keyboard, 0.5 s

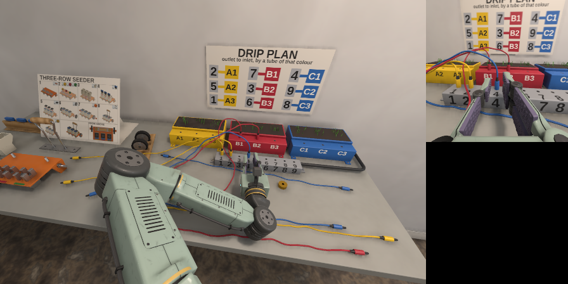R 139 476 500, 7 1 100, 100 -1 -7, 22. Base. Head 9 38. Camera 552, 0 62 79, 100 0 0

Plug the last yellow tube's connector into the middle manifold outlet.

> d59 r67 w4 k9 e10 j2
